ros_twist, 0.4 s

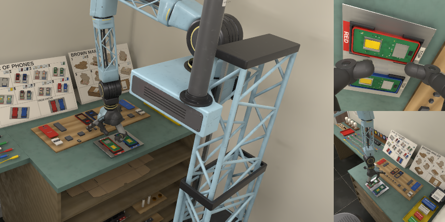R 543 -18 54, 3 -13 -99, 98 18 1, 43, tips 0 -34 158, 30 124 157, 0 33 160, -30 125 157. Camera -554 894 1022, 57 -67 -49, -70 -70 13

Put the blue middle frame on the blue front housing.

twist: {linear: {x: 0.212, y: -0.069, z: 0.025}, angular: {x: 0.11, y: 0.01, z: 1.12}}
gripper: {position: 0.045}
thumb: {thumb_x: 0.000, thumb_y: 0.000, thumb_z: 0.000}
index: {index_x: 0.000, index_y: 0.000, index_z: 0.000}
middle: {middle_x: 0.000, middle_y: 0.000, middle_z: 0.000}
ring: {ring_x: 0.000, ring_y: 0.000, ring_z: 0.000}
